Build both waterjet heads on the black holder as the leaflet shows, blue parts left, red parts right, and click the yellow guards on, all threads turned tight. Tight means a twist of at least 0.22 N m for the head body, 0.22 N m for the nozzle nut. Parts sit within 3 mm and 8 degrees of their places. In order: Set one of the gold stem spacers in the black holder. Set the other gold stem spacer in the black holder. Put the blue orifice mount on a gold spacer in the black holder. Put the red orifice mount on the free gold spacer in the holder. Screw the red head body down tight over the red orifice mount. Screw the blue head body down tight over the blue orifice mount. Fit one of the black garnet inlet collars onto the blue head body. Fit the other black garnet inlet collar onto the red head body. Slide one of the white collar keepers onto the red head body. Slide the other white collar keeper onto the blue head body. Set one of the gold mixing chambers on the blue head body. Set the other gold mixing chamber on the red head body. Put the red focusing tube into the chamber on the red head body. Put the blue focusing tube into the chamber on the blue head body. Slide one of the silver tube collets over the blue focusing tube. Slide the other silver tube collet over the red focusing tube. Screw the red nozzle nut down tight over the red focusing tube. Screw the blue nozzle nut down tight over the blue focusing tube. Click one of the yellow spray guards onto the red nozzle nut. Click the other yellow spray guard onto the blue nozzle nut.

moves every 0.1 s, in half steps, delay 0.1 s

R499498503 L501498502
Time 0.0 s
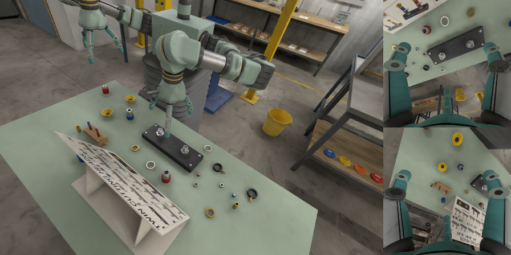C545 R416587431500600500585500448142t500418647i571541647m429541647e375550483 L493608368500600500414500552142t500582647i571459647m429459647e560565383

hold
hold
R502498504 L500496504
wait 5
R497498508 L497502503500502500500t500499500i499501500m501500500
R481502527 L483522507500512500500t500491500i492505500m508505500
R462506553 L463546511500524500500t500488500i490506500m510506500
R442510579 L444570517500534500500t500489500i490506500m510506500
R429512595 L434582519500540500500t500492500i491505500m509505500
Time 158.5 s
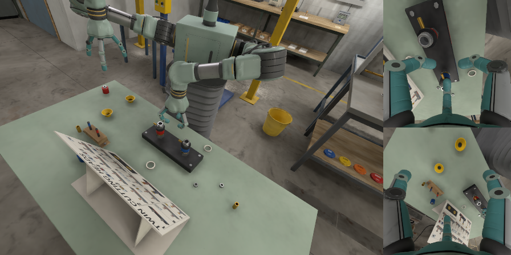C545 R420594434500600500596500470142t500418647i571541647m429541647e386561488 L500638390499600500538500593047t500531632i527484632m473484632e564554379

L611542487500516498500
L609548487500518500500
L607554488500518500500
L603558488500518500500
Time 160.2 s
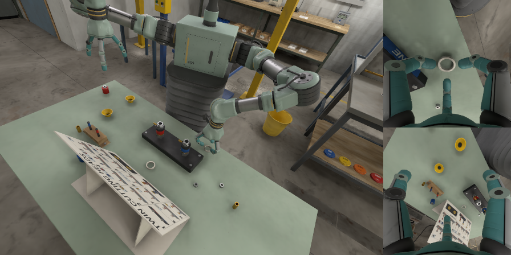C545 R420594434500600500596500470142t500418647i571541647m429541647e386562489 L541668385500600500559500581047t500531632i527484632m473484632e600570377

L502528500
L502516500
L502506502
Li501500501m500500501
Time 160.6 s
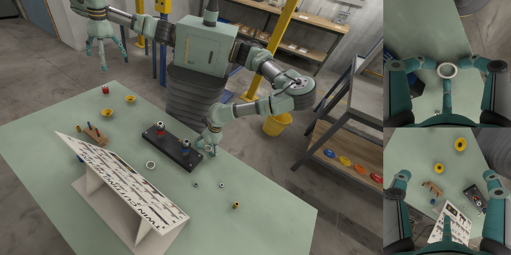C545 R420594434500600500596500470142t500418647i571541647m429541647e386562489 L541672384500600500559500581047t500531632i527484632m473484632e599574376

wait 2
Lt500496501i496502501m504502501
hold
Lt500497500i496502500
Lt500495500i496503500m504502500
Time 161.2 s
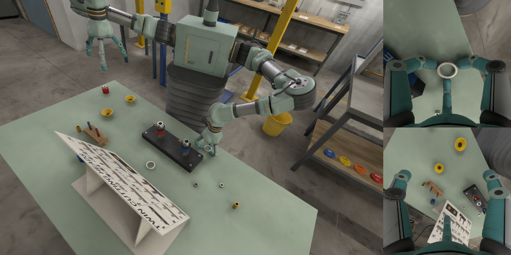C545 R420594434500600500596500470142t500418647i571541647m429541647e386562489 L540672384499600500559500581044t500530633i526485632m474485632e599574376

Lt500495500i496503500m504502500
Li496502500m504502500
Lt500500499i498501499m502501499
L502498502t500498498i495503497m505503497
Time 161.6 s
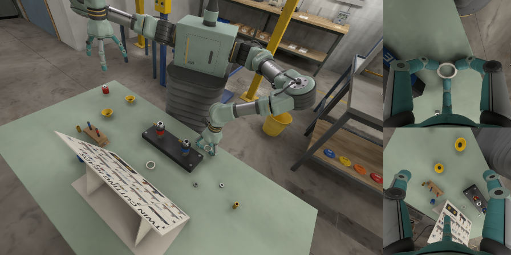C545 R420594434500600500596500470142t500418647i571541647m429541647e386562489 L540672384500600500559500581036t500525633i522487633m478487633e599574376

L502482502t500495497i491505495m508505495
L502462502t500494497i491505495
L500446502
L503446504
L503462504i493504496
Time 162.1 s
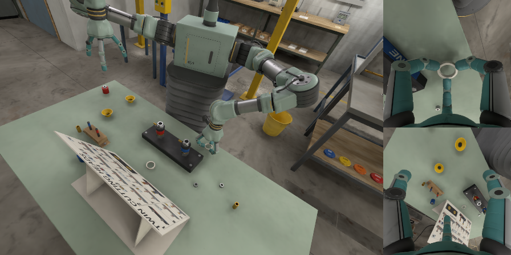C545 R420594433500600500596500470142t500418647i571541647m429541647e386562489 L540667384499600500559500581034t500525632i521488632m478487631e600571377

hold
hold
L502498500
hold
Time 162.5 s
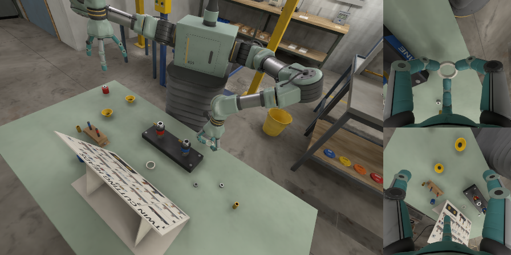C545 R420594434500600500596500470142t500418647i571541647m429541647e386562489 L541663385500600500559500581034t500525632i521488632m478487631e601567377

L498494502
L479480505
L455462509
L429442511
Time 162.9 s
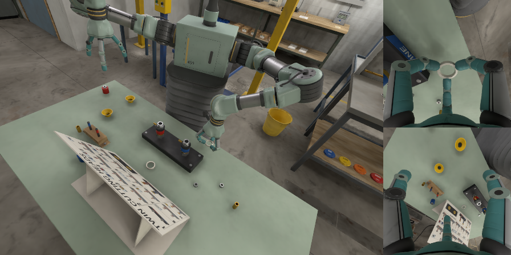C545 R420594434500600500596500470142t500418647i571541647m429541647e386562489 L539662385499600500559500581034t500525632i521488632m478487631e600567377

L413430513
L405426514
L401430517
L399436517
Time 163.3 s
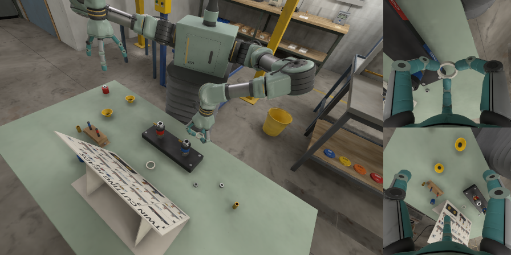C545 R420594434500600500596500470142t500418647i571541647m429541647e386562489 L525651387500600500559500581034t500525632i521488632m478487631e587560376

L396444518
L391452517500500500500
L387462517
L383472518
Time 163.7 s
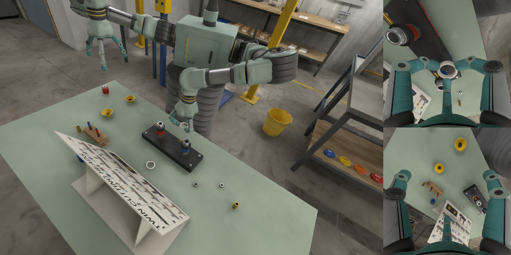C545 R420594434500600500596500470142t500418647i571541647m429541647e386562489 L505640390500600500559500581034t500525632i521488632m478487631e570555378

L388484519
L413510515
L443532511
L474532504
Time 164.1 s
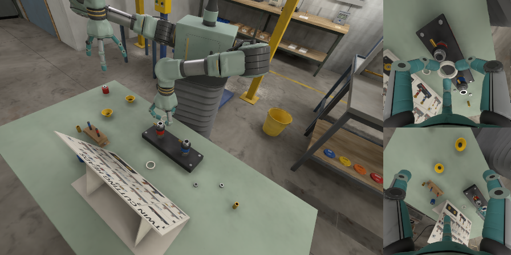C545 R420595434500600500596500470142t500418647i571541647m429541647e386562489 L485638393500600500559499581034t500525632i521488632m478487631e551555382

hold
hold
hold
hold
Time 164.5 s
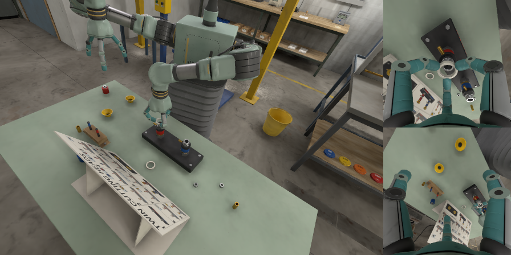C545 R420594433500600500596500470142t500418647i571541647m429541647e386561488 L481642393500600500559500581034t500525632i521488632m478487631e547558382

L502510502
L504520501
L504526501
L504520501
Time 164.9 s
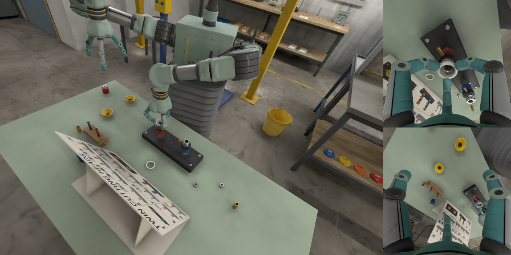C545 R420594434500600500596500470142t500418647i571541647m429541647e386562489 L481644393500600500559500581034t500525632i521488632m478487631e547560382

L502514502
L502510502
L503510504m507506496
L502512502
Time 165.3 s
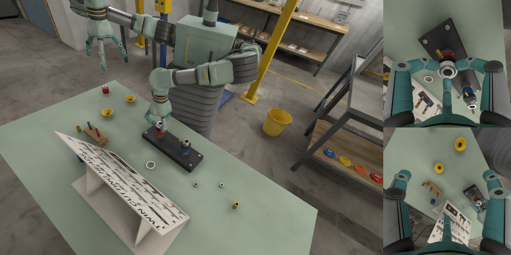C545 R420594434500600500596500470142t500418647i571541647m429541647e386562488 L481647393500600500559500581034t500525632i521488632m478487631e546562381

hold
L502502502
hold
hold
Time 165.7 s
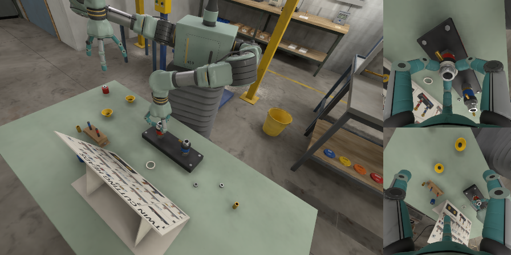C545 R420594434500600500596500470142t500418647i571541647m429541647e386562489 L481649393500600500559500581034t500525632i521488632m478488631e546563381

hold
Lt500496498i495503497m506503497
Lt500499499i498501499m502501499
Lt500501500i501500500m499500500
L502494502t500502500i502499500m498499500
L502480502t500503500i503498500m497499500
L502462502t500504500i503498500m497498500
L504450501t500504500i504497500m497498500
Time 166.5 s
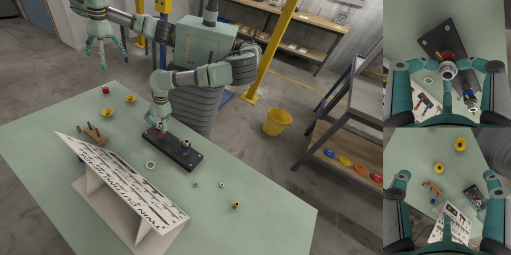C545 R420594434500600500596500470142t500418647i571541647m429541647e386562489 L481648393500600500559500581039t500528632i523487632m476487632e546562381

L504452501m498498501
L504466501i503499501
hold
hold
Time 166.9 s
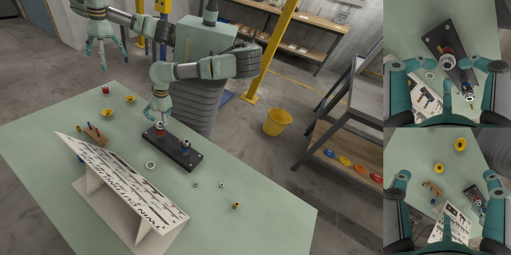C545 R420594434500600500596500470142t500418647i571541647m429541647e386562489 L482640393500600500559500581046t500532632i526484632m473485632e547557382

Lt500500501
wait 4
L504498501
hold
hold
L501498492500472500500t500496500i495502500m504502500
